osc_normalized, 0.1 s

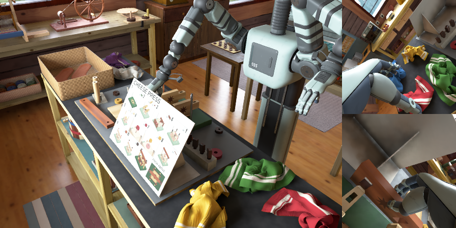R 570 -234 949, 0 1 -100, 100 -6 0, 11, tips 13 25 104, 20 48 105, 5 48 105, -8 36 47. L 359 368 1155, 0 0 -100, -100 0 0, 81, tips 13 10 103, 18 -89 104, 3 -89 105, -11 -90 102. Base. Camera 1167 745 1633, -48 -68 -55, -82 58 0

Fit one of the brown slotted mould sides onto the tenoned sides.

[-0.004, -0.002, -0.010, -0.009, 0.011, 0.000, 1.00, 0.000, 0.000, 0.000, 0.000, 0.000, 0.000, 0.000, 0.000, 0.000, 0.000, 0.000, 0.000, 0.000, 0.000, 0.000, 0.000, 0.000, 0.000, -1.00, 0.000, 0.000, 0.000, 0.000, 0.000, 0.000, 0.000, 0.000, 0.000, 0.000, 0.000, 0.000, 0.000, 0.000, 0.000]
